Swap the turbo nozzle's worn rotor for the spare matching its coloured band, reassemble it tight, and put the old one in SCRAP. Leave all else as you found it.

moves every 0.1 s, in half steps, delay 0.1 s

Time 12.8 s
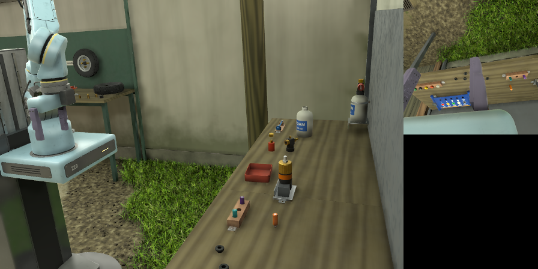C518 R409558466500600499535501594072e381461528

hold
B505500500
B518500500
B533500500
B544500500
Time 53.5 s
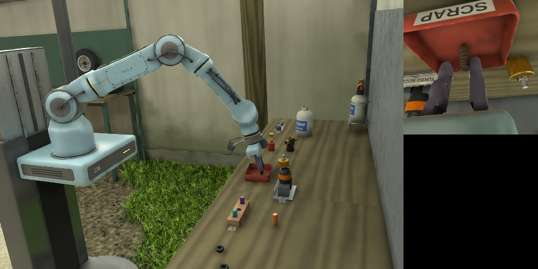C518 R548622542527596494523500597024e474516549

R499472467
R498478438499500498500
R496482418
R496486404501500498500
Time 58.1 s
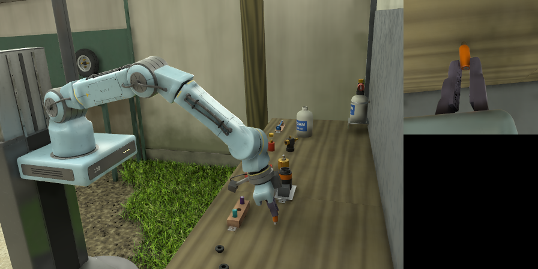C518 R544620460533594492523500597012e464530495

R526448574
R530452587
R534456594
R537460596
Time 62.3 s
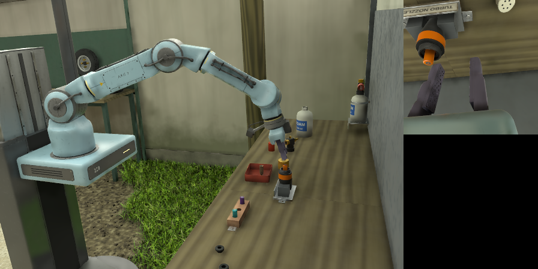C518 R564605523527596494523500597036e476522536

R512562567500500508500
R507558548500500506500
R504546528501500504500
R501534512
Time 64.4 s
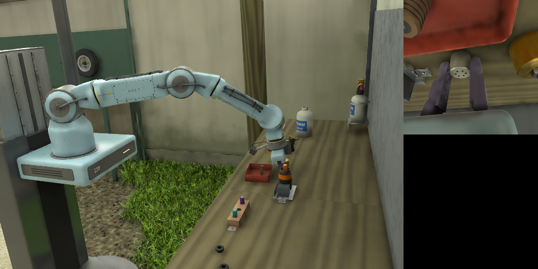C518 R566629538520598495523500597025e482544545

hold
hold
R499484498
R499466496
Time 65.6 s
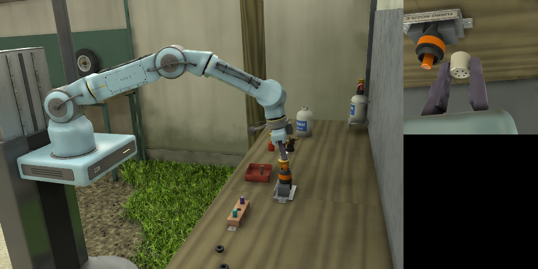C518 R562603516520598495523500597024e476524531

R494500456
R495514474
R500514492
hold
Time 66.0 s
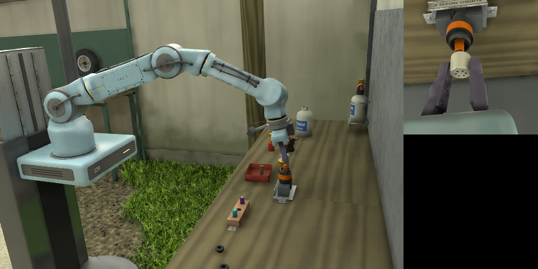C518 R561603508520598495523500597024e475525527

R500500500
hold
hold
R500508500
R500518500
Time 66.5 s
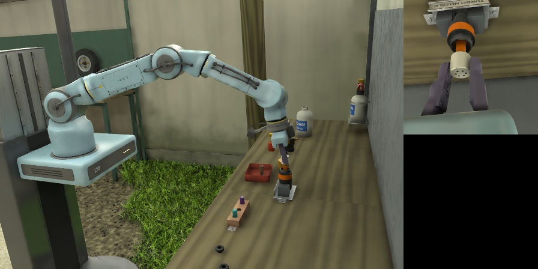C518 R561603508520598495523500597024e476526527

R500524500
R500522500
R500516500
R500510500
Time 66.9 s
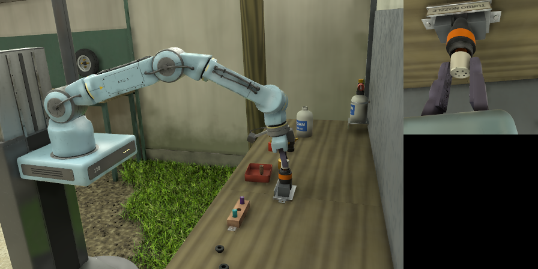C518 R561608508520598495523500597024e476528527

R500506500
R500506500
R500504500
hold
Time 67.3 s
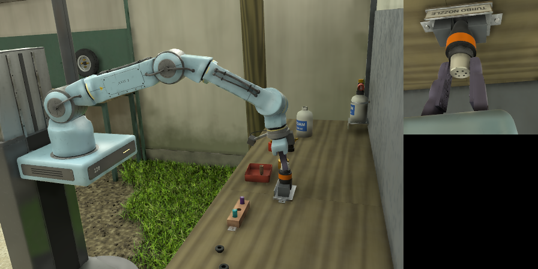C518 R561609508520598495523500597024e477529527

hold
R500502500500500500511
hold
hold
hold
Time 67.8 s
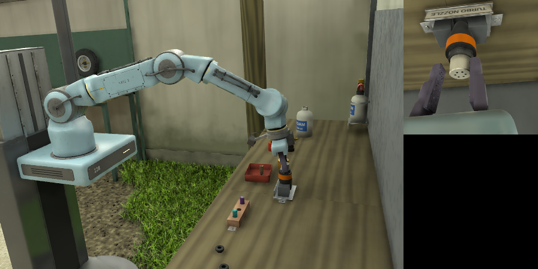C518 R561610508520598495523500597035e477529527

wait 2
R501486504
R503470510500500500517
R503462520499500496500
R507466531498500492500
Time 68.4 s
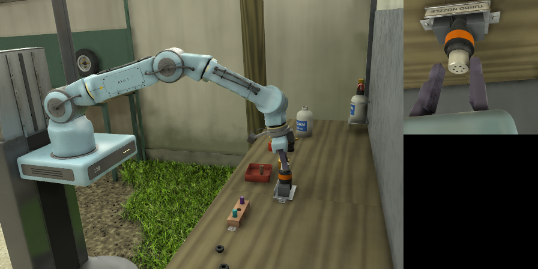C518 R561607509520598495523500597036e476527527

R511478555498500486500
R515492579497500482500
R520504594495500481500
R521514600495500481500
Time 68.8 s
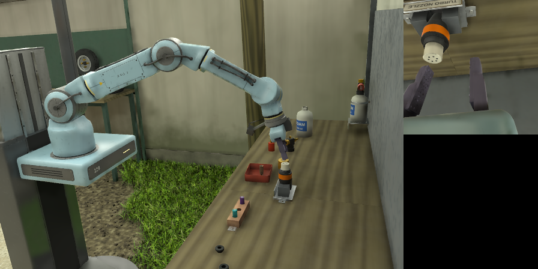C518 R564602523531595493523499597052e475518539

R520520602494500479500
R519524600494500479500
R520528596495500481500
R519530586495502483500
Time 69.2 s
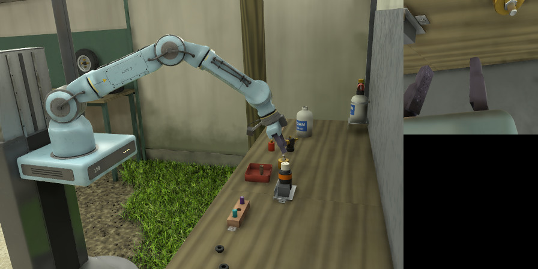C518 R569606545546588489523500597052e476520556

R514530573498500484500
R511530557498500486500
R508528535498500492500
R504524522499500496500
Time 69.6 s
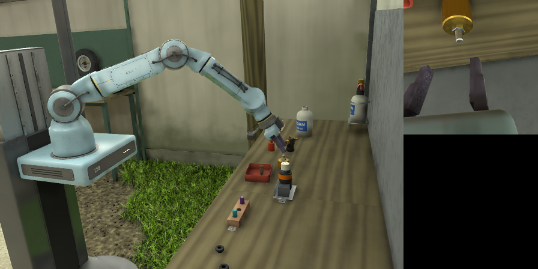C518 R571612559554583488523499597052e476524566

R502512508
hold
hold
hold
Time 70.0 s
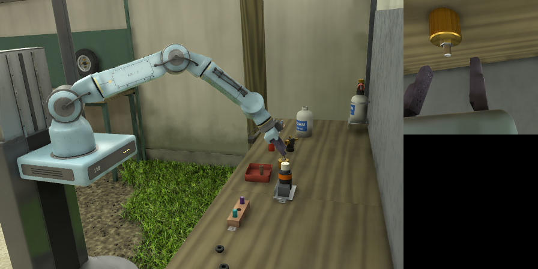C518 R572615562556582487523499597052e476528569

R499514498
R498530499
R499542498
R499546498
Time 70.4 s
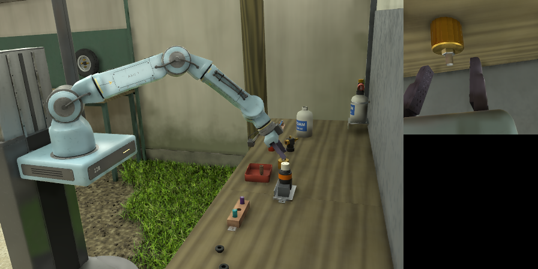C518 R572621561556582487523499597052e477531569

R499542496
R498536492
R498522494
R499512496
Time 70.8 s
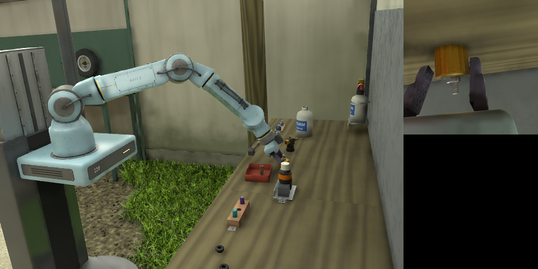C518 R572629560556582487523499597052e478537569

R499502498
hold
hold
R500500500498500501479
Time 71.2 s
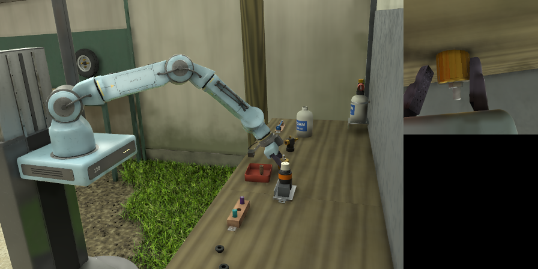C518 R572629560556582487523499597052e479537569

hold
hold
hold
R500500500
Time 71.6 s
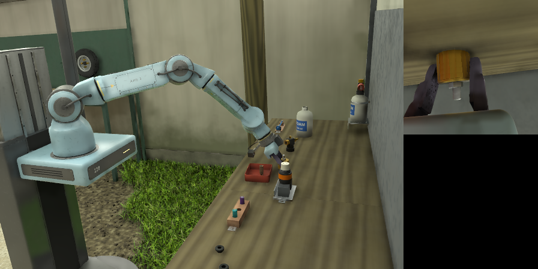C518 R572629560555582487523500597040e478537569

hold
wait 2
R500486500
R500468500
R499444496499498498500
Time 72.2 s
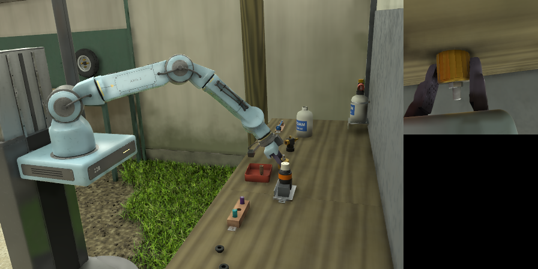C518 R572628560555582487523500597040e478536569

R495428491500494500500
R494412479500488500500
R491408465500484500500
R485416446500478500500
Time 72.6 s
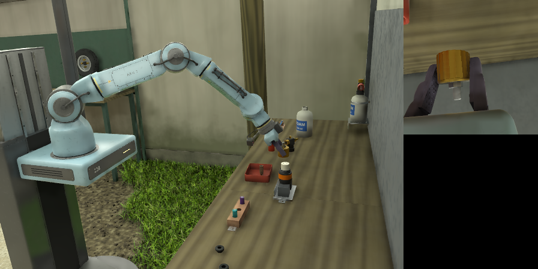C518 R571613558556582489519500598040e476524565

R482428432500472500500
R479448417501468502500
R478464411501466502500
R476480403502464499500
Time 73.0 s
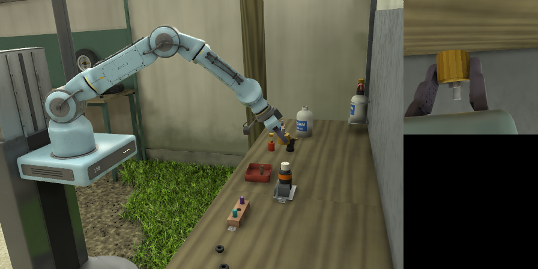C518 R566597541557582502496500600040e470508534

R476492405502464499500
R477506409502466499500
R479514417502468499500
R483518430502474499500
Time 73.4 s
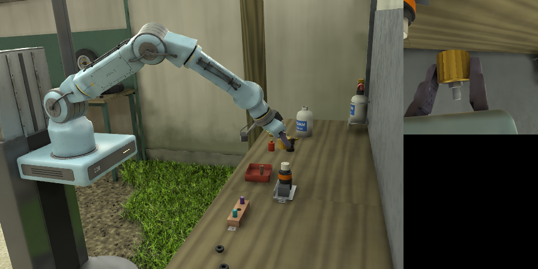C518 R562596523555582515474500596040e464511511

R488518447499480498500
R490518465499486498500
R494516477500492500500
R497510490500496500500
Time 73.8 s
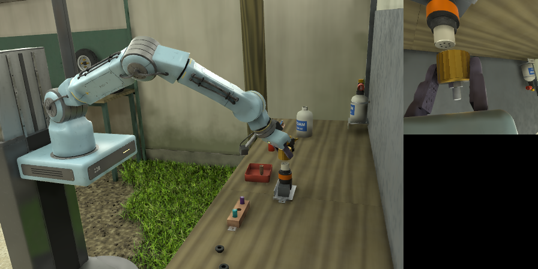C518 R559600511552582524458500591040e460520496

hold
hold
hold
R500512500
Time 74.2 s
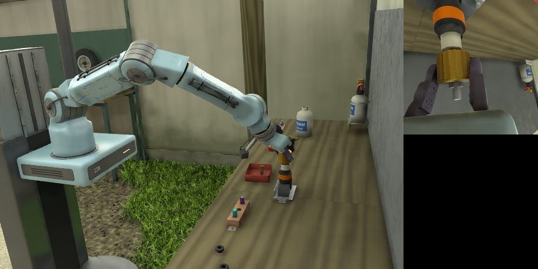C518 R559601510552582525457500590040e460522494

R500526500
R500532500
R500526500
R500520500
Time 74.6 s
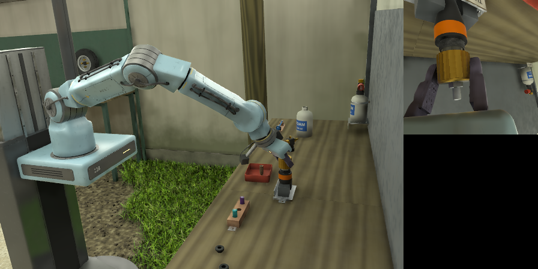C518 R559607510552582525457500590040e461524494

R500512500
R500508500
R498506501
R498506501
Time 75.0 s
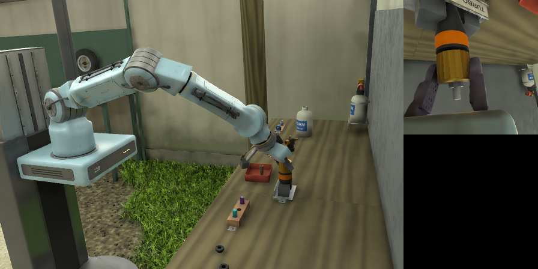C518 R559609510552582524457500590040e462527494

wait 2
R502508501501526502500
R509508502501554502500
R510508499501562502500
R509508495501560502500
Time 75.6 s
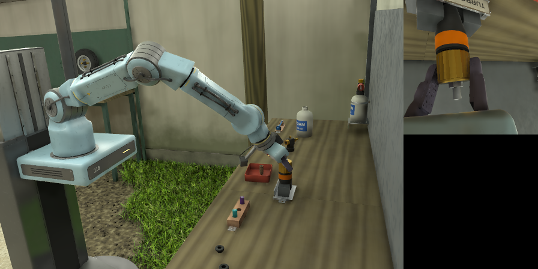C518 R560609510556582514475500597040e464521501

R509508494499562502500
R508508492501564502500
R508506492501564502510e532512624
R506506492501548502505
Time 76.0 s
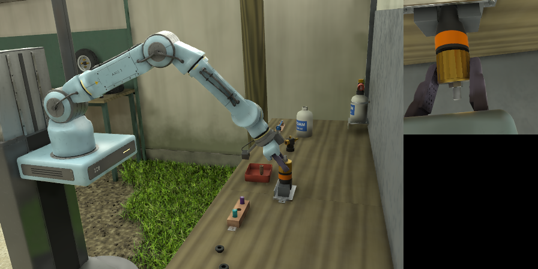C518 R562609510557582488521500598040e472515528

R502506493
R500502494500506500500
hold
hold
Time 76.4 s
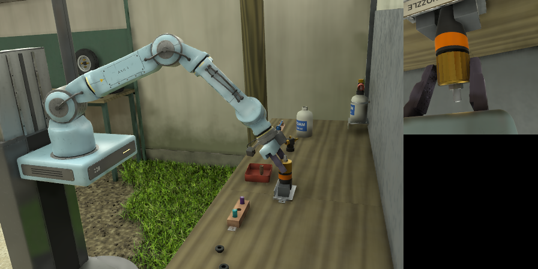C518 R563610509552582477541500591045e475518540

R515500486
R527498478
R527498493
R514498513
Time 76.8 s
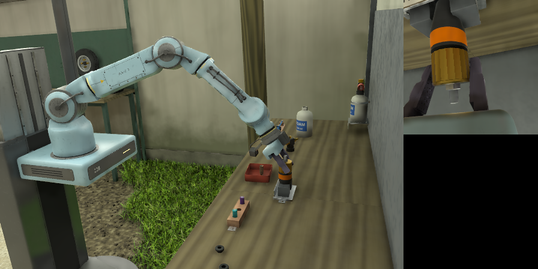C518 R566610508552582477541500591045e476520538

R492498525
R471500522
R461500523
R460500521
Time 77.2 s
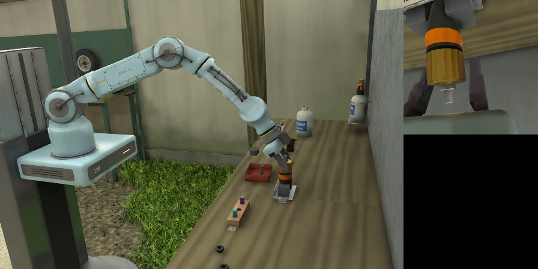C518 R564610511552582476541500591046e475517542

R470500504
R485500483
R507500473
R529500478
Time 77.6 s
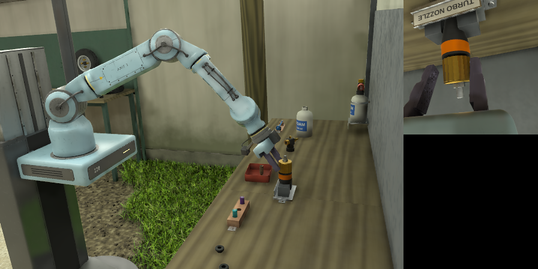C518 R559610511552582477541500591045e473515541

R540500472
R537500475
R527500493
R514500513
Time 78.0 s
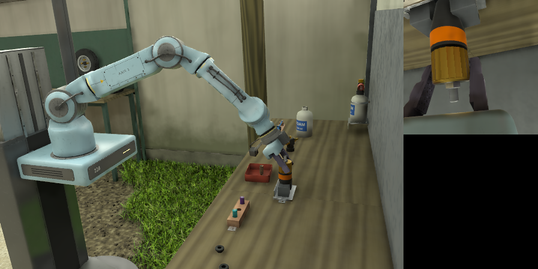C518 R566610508552582477541500591045e475520538

R492500525
R471500524
R461500523
R462500521
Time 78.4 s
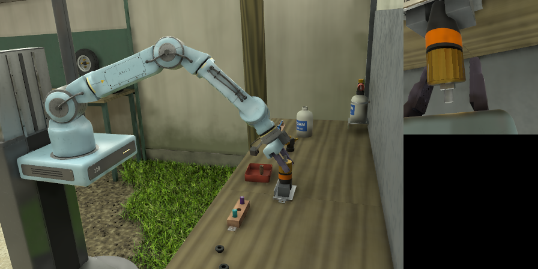C518 R565610510552582476541500591046e475519541

R471500502
R483500484
R508500475
R529500478
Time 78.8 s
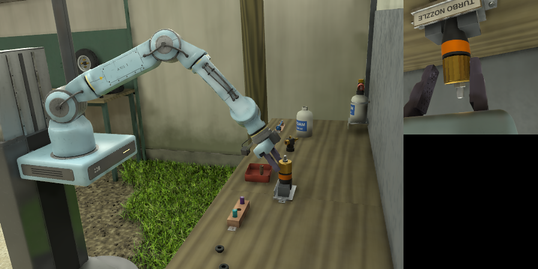C518 R559610511552582477541500591045e474515541

R540502472
R537502475
R527502493
R516500512
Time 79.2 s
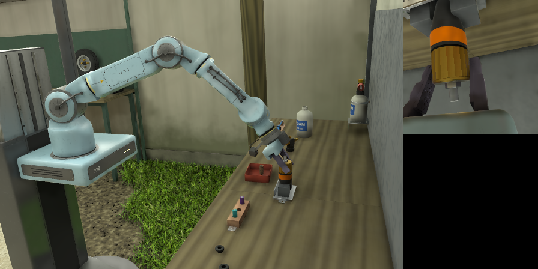C518 R567610508552582477541500591045e476522538

R492500525
R471498524
R461498523
R460500521
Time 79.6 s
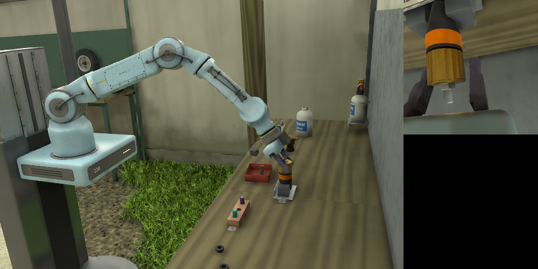C518 R564610511552582476541500591046e475517542

R470500504
R483500484
R507500473
R529502478
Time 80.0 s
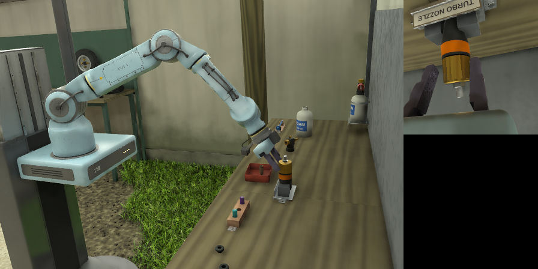C518 R559610511552582477541500591045e473514542

R540502472
R539502475
R527500493
R514500513
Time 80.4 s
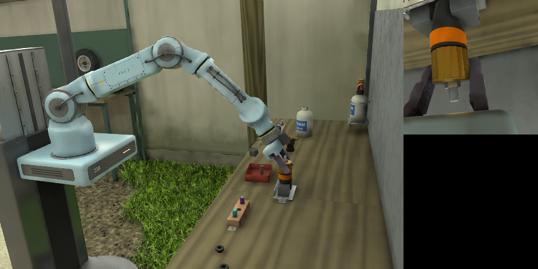C518 R566610508552582477541500591045e476521538

R492500525
R471500524
R461500523
R462500521
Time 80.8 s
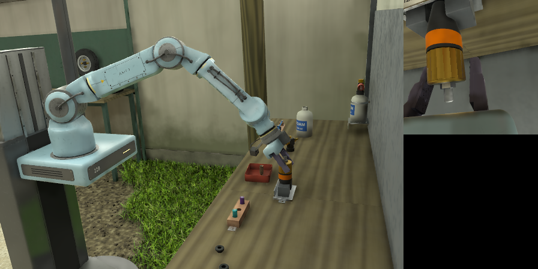C518 R565610510552582476541500591046e475519541

R471500502
R485500483
R507500473
R529502478
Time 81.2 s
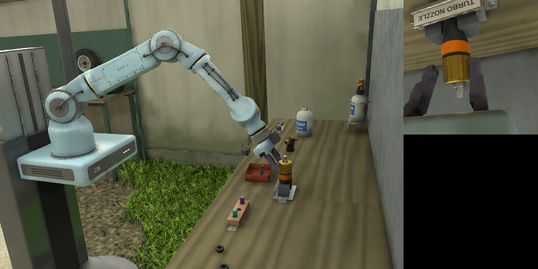C518 R559610511552582477541500591045e473514542

R540502472
R537502475
R527502493
R514502513
